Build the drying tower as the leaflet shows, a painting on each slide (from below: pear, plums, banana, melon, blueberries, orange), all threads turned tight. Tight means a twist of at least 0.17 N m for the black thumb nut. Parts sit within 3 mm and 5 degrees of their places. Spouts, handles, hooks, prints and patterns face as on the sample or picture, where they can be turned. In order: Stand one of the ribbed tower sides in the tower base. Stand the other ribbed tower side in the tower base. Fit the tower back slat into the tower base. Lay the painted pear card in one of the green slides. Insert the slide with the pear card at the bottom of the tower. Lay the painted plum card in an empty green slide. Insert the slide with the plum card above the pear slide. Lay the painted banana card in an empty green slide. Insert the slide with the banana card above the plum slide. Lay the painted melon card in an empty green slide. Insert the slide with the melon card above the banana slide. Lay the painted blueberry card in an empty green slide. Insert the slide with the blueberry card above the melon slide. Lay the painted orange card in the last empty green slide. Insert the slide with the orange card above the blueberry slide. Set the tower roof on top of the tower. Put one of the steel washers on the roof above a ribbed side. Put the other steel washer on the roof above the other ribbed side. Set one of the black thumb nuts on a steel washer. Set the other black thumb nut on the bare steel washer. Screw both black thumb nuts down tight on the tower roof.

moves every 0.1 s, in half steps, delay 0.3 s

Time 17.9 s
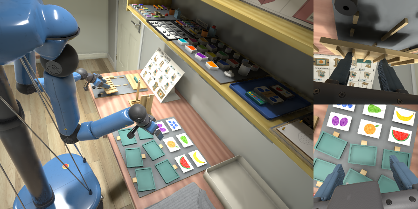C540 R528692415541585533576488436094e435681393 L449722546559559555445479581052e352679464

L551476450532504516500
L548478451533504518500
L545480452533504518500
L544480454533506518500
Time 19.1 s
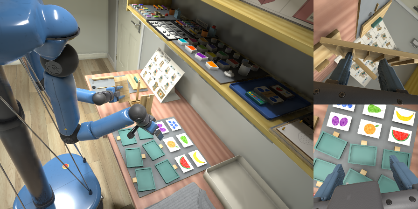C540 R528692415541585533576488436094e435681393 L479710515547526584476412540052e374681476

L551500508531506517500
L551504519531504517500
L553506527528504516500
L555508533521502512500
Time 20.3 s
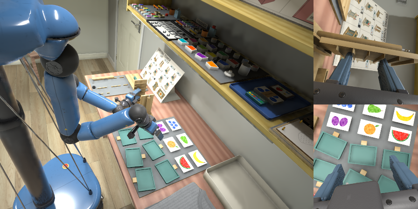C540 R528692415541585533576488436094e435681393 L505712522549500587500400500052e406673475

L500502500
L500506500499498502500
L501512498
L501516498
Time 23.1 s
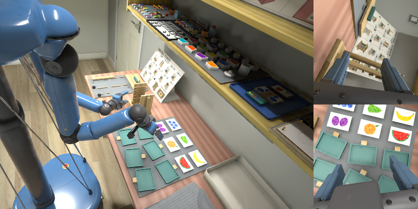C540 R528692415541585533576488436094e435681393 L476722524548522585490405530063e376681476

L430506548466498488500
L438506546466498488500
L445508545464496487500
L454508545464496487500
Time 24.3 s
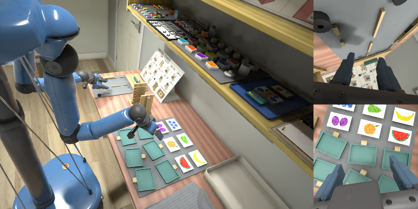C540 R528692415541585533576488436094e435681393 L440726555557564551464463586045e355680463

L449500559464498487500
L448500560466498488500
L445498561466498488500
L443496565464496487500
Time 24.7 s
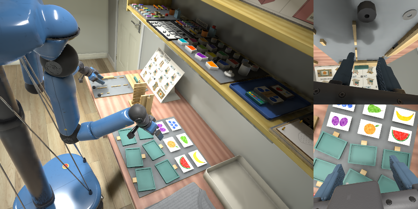C540 R528692415541585533576488436094e435681393 L431726566563569536461488591045e365681470

L443496565463496489500
L453496552471498491500
L470498534482500495500
L486500517490500497500
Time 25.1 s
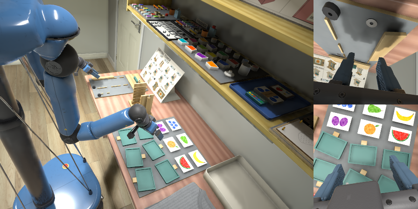C540 R528692415541585533576488436094e435681393 L417725582570569516459520589045e369680490

L495498504
hold
hold
hold
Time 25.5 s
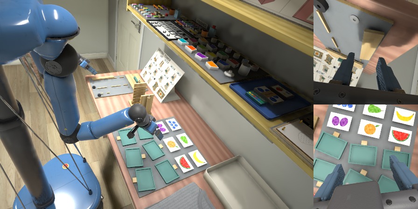C540 R528692415541585533576488436094e435681393 L414725585572568512460527588045e369679498

hold
L510526506501498503500
L520550509
L517550503499500502500
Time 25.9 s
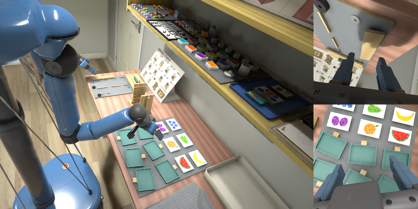C540 R528692415541585533576488436094e435681393 L414725585572568512460527588045e369679498

L508536498
L503518495
L499504497
hold
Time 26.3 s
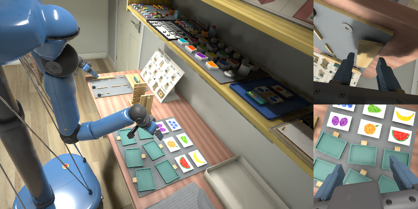C540 R528692415541585533576488436094e435681393 L418736585571570512459527587045e370678500

L498500499500500500484
hold
hold
hold
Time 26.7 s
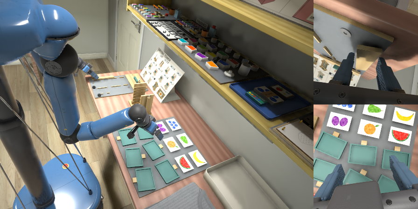C540 R528692415541585533576488436094e435681393 L418736585571569512459527587045e370678500

hold
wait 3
L502476497502502501490
L506456490506504501500
L515460476514512503500
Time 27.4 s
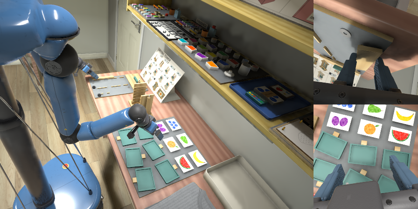C540 R528692415541585533576488436094e435681393 L417736585571570512459527587037e370678500

L523474463519522506500
L526480457524526506500
L527482456526528507500
L527484456526528507500
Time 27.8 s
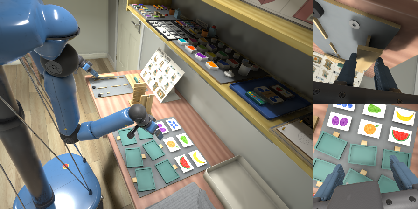C540 R528692415541585533576488436094e435681393 L420729581570570512465519592037e370680494

L526484457526526507500
L527484456527526506500
L527484456526528507500
L527482456524528506500
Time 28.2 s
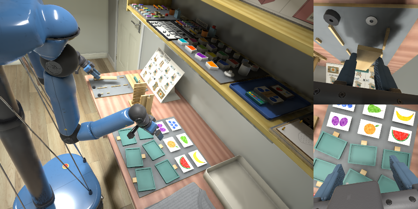C540 R528692415541585533576488436094e435681393 L426725572568572512484499599037e370681485

L527482456524526506500
L527484456526526507500
L527484456526526507500
L527482456526526507500
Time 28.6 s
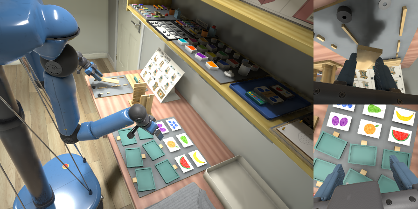C540 R528692415541585533576488436094e435681393 L432721562566574512506479598037e368681477

L527484456524528506500
L526484457524528506500
L526482457527526506500
L524482456527526506500
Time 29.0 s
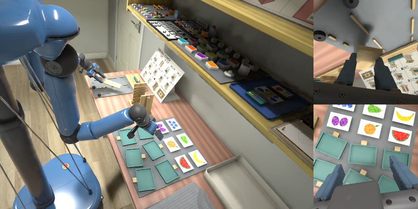C540 R528692415541585533576488436094e435681393 L439717550564575514529459586037e365681472

L524484456526528507500
L523484458526528507500
L523484458524526506500
L522484457524526506500
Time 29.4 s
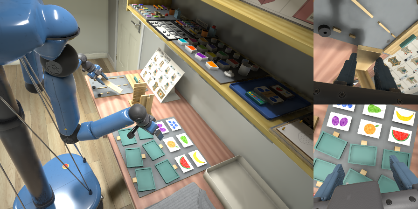C540 R528692415541585533576488436094e435681393 L444714542563576516546447571037e361681467

L522484457526526507500
L521484459526526507500
L520484461526526507500
L520484461526528507500
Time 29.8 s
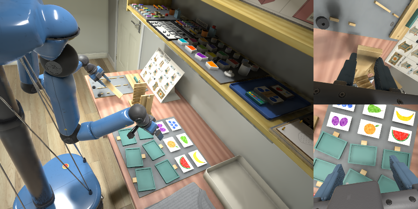C540 R528692415541585533576488436094e435681393 L449710531562576518564437545037e357680466

L520484461524528506500
L518484460524526506500
L518484460526526507500
L518484460526528507500
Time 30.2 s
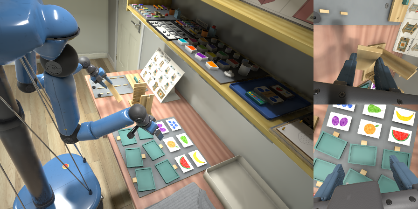C540 R528692415541585533576488436094e435681393 L454706523562576520574435518037e353680467

L517484461526528507500
L515486460526526507500
L517486461524526506500
L519484462524526506500
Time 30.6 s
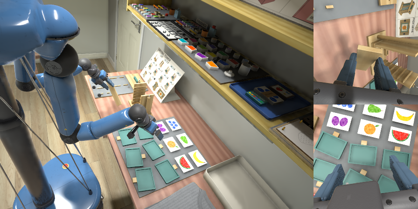C540 R528692415541585533576488436094e435681393 L458703514562575523579439489037e351680469

L524484465525526509500
L532486472525528509500
L541488479524528506500
L554490489524526506500
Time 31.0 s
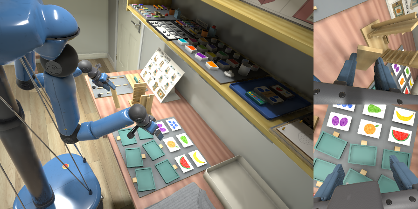C540 R528692415541585533576488436094e435681393 L461700506562574525578447465037e352680473

L564492497526526507500
L574494507526528507500
L582494513526528507500
L591494518526526507500
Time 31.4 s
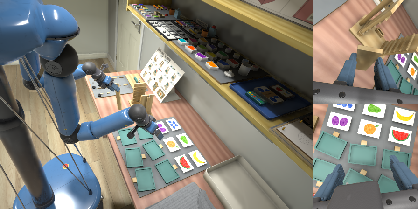C540 R528692415541585533576488436094e435681393 L472698503563573526570461441037e362681476

L595496523527526506500
L595496523525526505500
L595496523524526506500
L592498524521524507500
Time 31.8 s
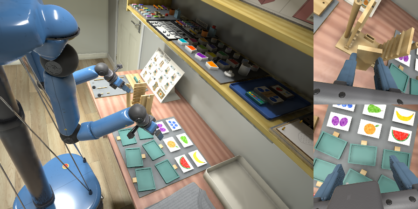C540 R528692415541585533576488436094e435681393 L493697507564571528556482419037e381680479

L587502525518518505500
L571506525511510501500
L552508522
L525506512
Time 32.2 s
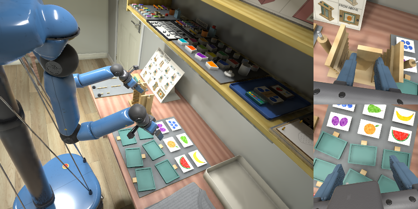C540 R528692415541585533576488436094e435681393 L514697512565570528541498409037e399676482

L505502503
hold
hold
hold
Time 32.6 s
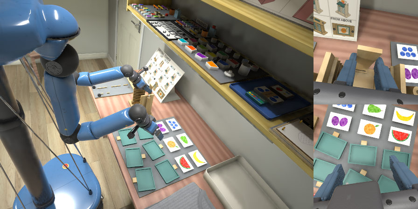C540 R529692415541585533576488436094e435681393 L521698515566570528539500408037e405673484

hold
L500504500
L500506500500498500500
L498510499
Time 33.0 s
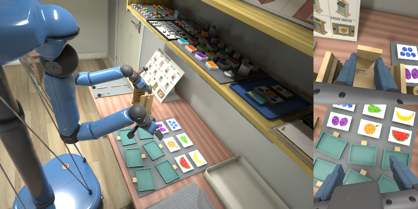C540 R528692415541585533576488436094e435681393 L521698515566570528540500408037e405673484

L498516499
L498526499
L500530500
L500520500
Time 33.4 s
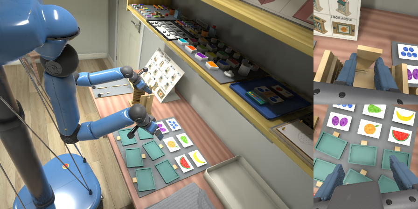C540 R528692415541585533576488436094e435681393 L521701515566570529540500409037e405673484

hold
hold
hold
R510514519495488502500 L500502500500500500510
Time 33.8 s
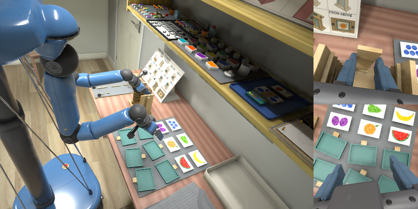C540 R528692415541585533576488436094e435681393 L521705515566569529540500408037e404674484

R521530537486474504500 L497498501500500500509
R525538546484468505500 L487482495
R527540547483468506484 L475464488
R524538548483468506500 L466452483499498502500
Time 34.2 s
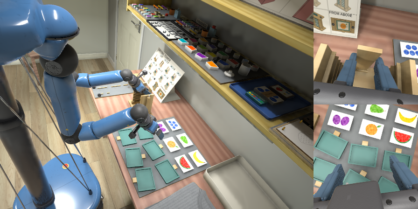C540 R531696420536588532583486447094e439681393 L520704515566569529540500409044e404674483

R525536546484466505500 L455448482496494500500
R525536546485466506500 L443450480490484497500
R527538547484468505500 L430456477484474496500
R527538547484468505500 L423464489481470494500
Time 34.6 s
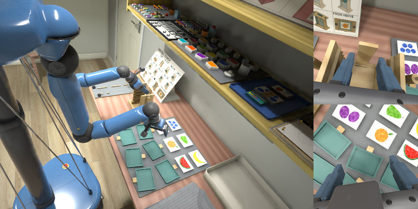C540 R536704429525593529594485468094e450680396 L513695511565570529542498409046e399676482

R526538544483466506500 L419476510479470493500
R525538546483466506500 L414488535479468493500
R527538547484466505500 L412498552478468495500
R528536545484468505500 L410502560478468495500
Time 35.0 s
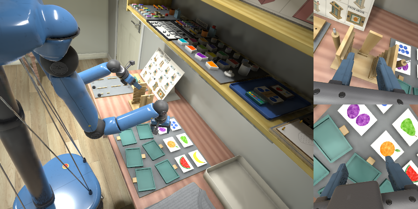C540 R543714441512597520599488499078e462677402 L494687510562571533562482423046e388679480

R528536545484468505500 L409504561481468494500
R528538545484466505500 L410504560481468494500
R529536543484468505500 L410502560481468494500
R524532539486472504500 L410504560480468496500
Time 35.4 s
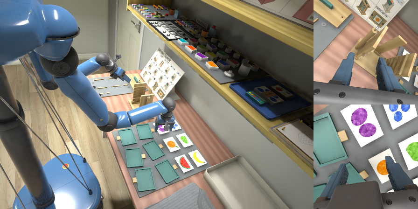C540 R549722450505599511597493522078e473671410 L477687521558574535575470441046e375681479

R519526531489478503500 L411506558480468496500
R511514517495488502500 L411504558481468494500
L411504558481468494500
L410506555481468494500
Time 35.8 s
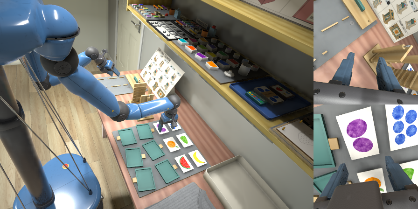C540 R554730459500600500590500545078e484662420 L454688536552577537585457470046e366681476

R498498499500500500500 L408506554480468496500
L410506555480468496500
R500500500 L413508554481468494500
L413508554481468494500
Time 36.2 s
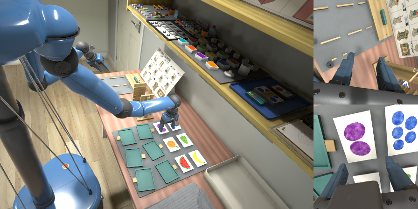C540 R554730459500600500589500545078e485661421 L434689548547581536587450499046e364681472

L415508554480470496500
L427506544483474497500
L445504533488480498500
L471502518494490499500
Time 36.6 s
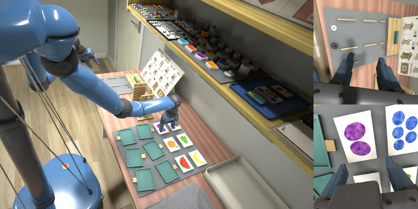C540 R554730459500600500589500545078e485661421 L415691560543584534581448526046e367681474

hold
L500500500
hold
B500499500
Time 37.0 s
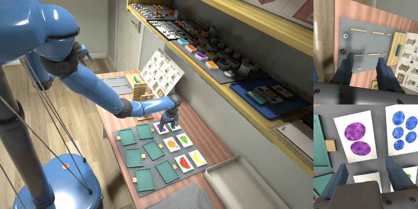C540 R554730459500600500589500545078e485661421 L410692563541585533579449534046e368681477

B503492500
B509479500
B516466501
B521456501
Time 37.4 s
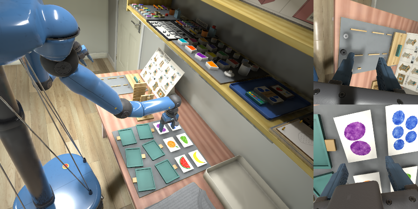C540 R556729458500600500589500545078e486661420 L411692562542585533579448534046e369681476

B523450500
B522451500
B519457501
B515468501
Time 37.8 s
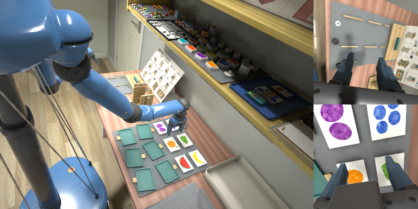C540 R577730448500600500589500545078e504661411 L432692552541585533579449534046e386681467

B509481501
hold
hold
hold
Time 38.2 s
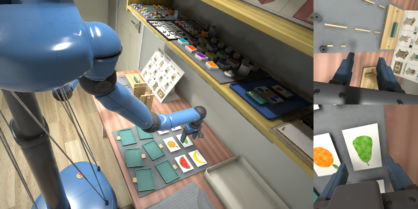C540 R589730442499600500589501545078e519661404 L444692545541585533579449534046e402681459

hold
hold
hold
hold
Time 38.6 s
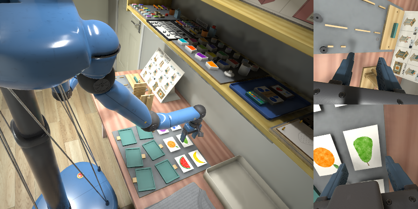C540 R587729443500600500589500545078e519661404 L442692547541585533579448534046e401681460

hold
hold
hold
R498522499
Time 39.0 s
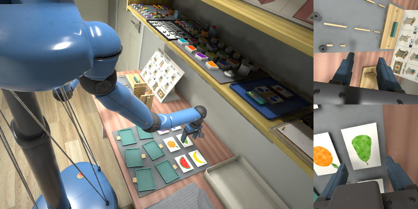C540 R588730443500600500589500545078e519661404 L443692546541585533579449534046e401681459

R500542496
R500538496
R500526500
hold
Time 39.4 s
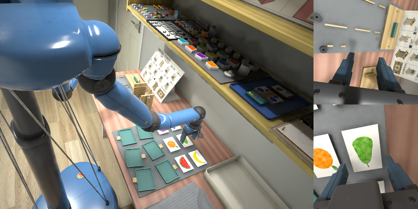C540 R588734443500600500589500545078e519661404 L443692546541585533579449534046e401681460

R498502499
hold
R498500499500500500497
R500500500500500500496
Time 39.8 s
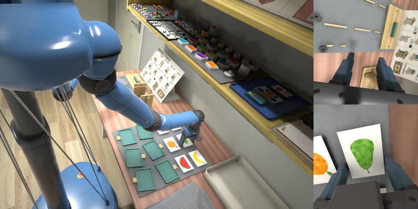C540 R588738442500600500589500545078e520660405 L443692546541585533579449534046e401681460

hold
hold
R500498500500500500497
hold
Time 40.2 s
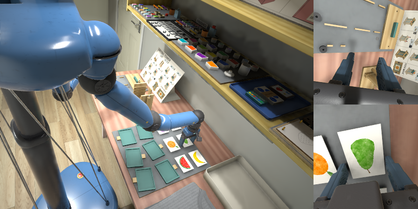C540 R588738442500600500589500545074e520660405 L443692546541585533579449534046e401681460

R500500500500500500497
hold
hold
hold
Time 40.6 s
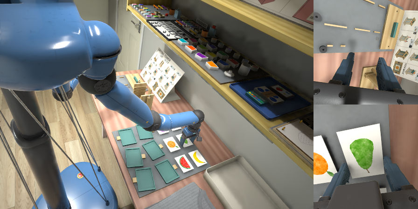C540 R588738442500600500589500545069e520660405 L443692546541585533579449534046e401681460

R494474499500502500500
R482454495500506500500
R446466486502518501500
R412486478504530505500
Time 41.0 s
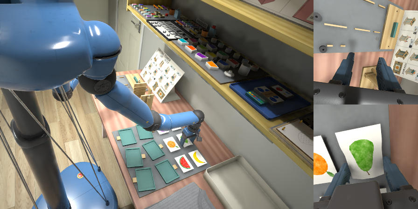C540 R587736442500600500589500545069e519661404 L443692546541585533579449534046e401681460

R396494474503536506500
R394496473503538506500
R392498472505538507500
R391498473505538507500
